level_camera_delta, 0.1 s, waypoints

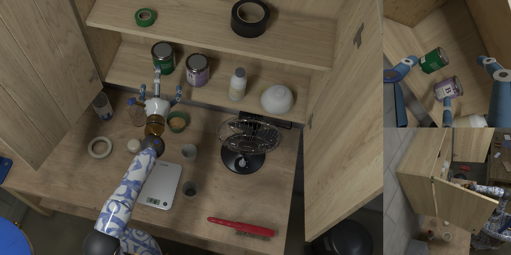R -122 1056 724, 4 6 100, 87 -49 -1, 124, tips 0 -70 147, 60 35 146, -61 35 146. Camera 1616, -1 89 46, 100 1 0

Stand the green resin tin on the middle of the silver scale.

R496505500500500501501i501500500m500500500
